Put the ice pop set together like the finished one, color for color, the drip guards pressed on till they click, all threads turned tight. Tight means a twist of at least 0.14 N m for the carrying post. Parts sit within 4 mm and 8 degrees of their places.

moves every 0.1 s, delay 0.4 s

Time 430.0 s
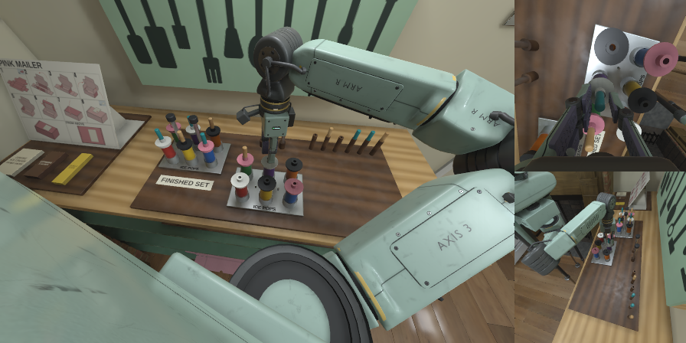C552 R511588337500600500509500400027e583538283 E526552

R523488517
R536500525
R543507529
R547509532
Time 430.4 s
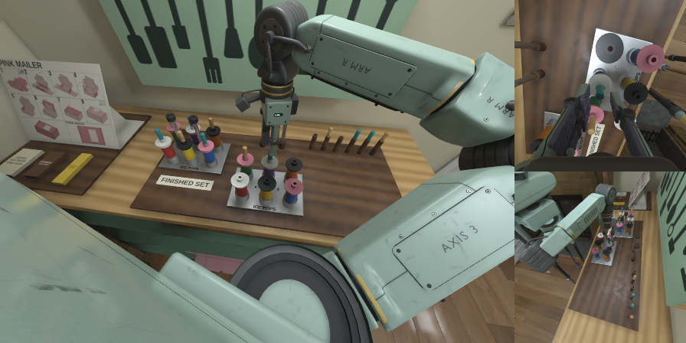C552 R512578337500600500509500400031e582534282 E526552

R548509532
R547509532
R548510533
R547510533
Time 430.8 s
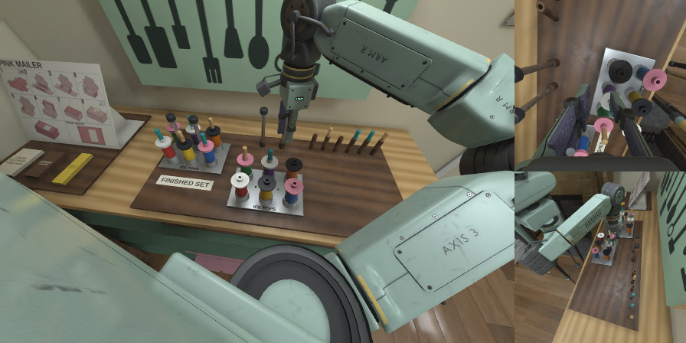C552 R525576346500600499509500400031e584537282 E526552

R547509533
R546509533
R544509531
R533509523
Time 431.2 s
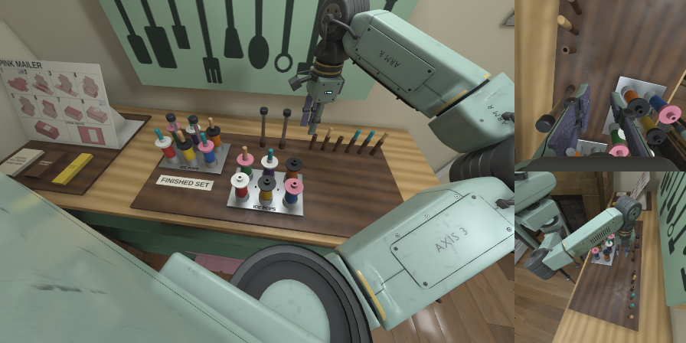C552 R545580359499600499509499400031e586543283 E526552

R521507515
R510504508
hold
hold
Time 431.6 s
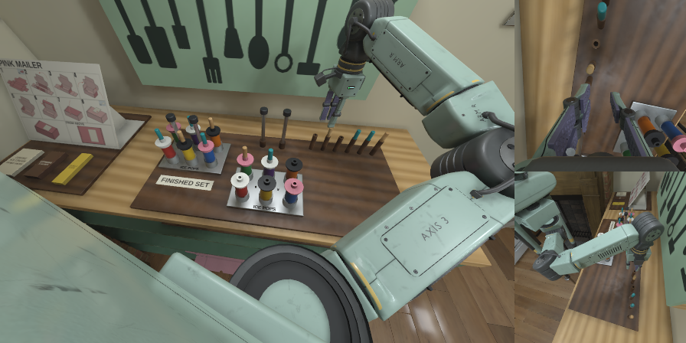C552 R564583373499600499509499400031e584547289 E526552

hold
R500506500
R500514500
R500524500
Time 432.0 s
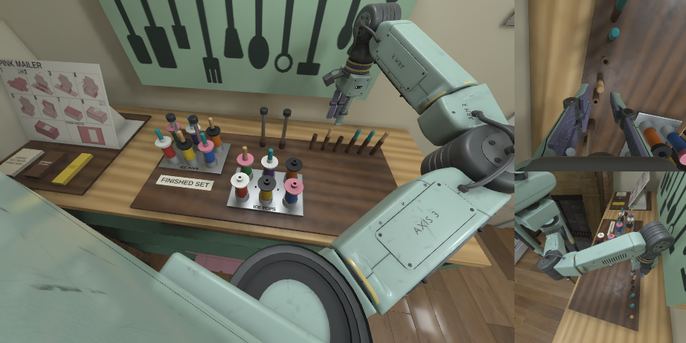C552 R569585377500600499509499400031e584548291 E526552

R499530500
R499527500
R500519500500500500470
R500510499
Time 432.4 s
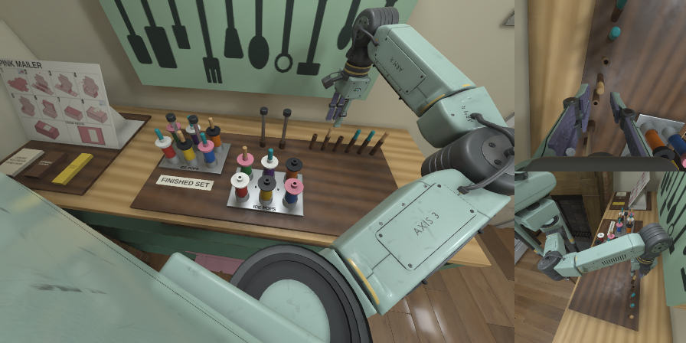C552 R570588377500600500509500400031e584549291 E526552

R500504499
R500501500
hold
hold
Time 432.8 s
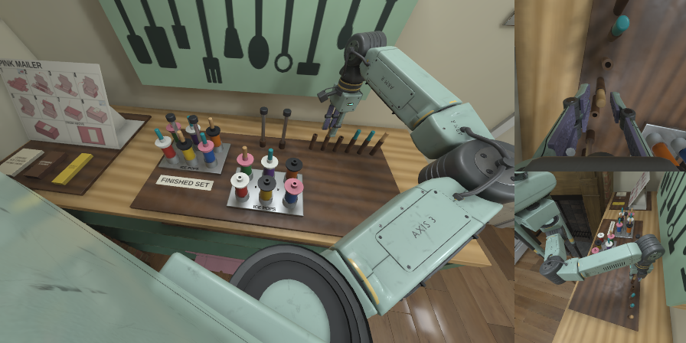C552 R569598377500600500509500400030e586554290 E526552

hold
hold
R500491500
R500480500
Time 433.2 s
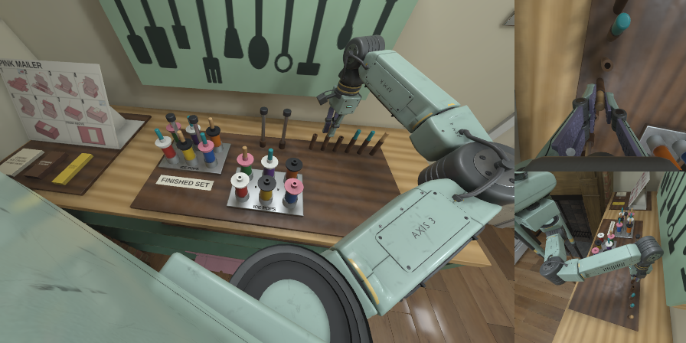C552 R569599376500600500509500400012e586555289 E526552

R500464500
R500453500
R498447499
R496452497
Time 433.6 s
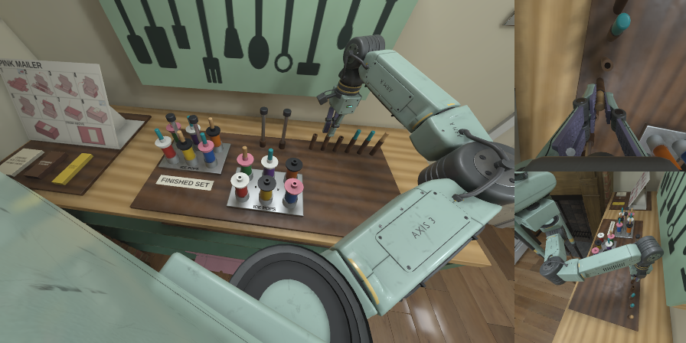C552 R569598376500600500509500400011e586554289 E526552

R487463488
R476473477
R466485466
R461493461
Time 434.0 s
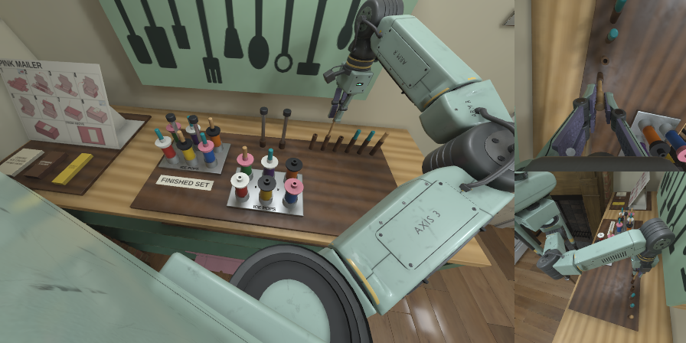C552 R569580376500600500509500400011e583545291 E526552

R459498460
R459498460
R459498459e504491480
R459498459
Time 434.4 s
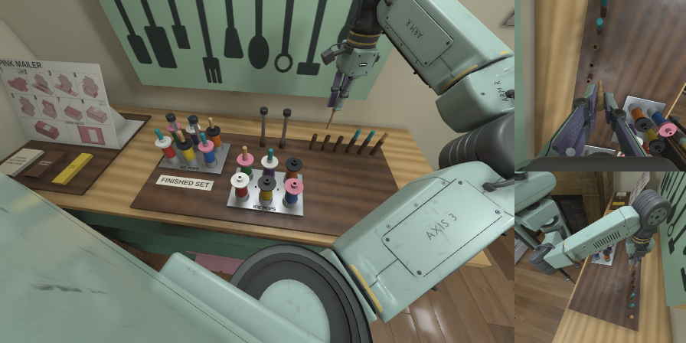C552 R560568368501600500509500400011e582539286 E526552

R458499459
R458499459
R458498458
R458498459
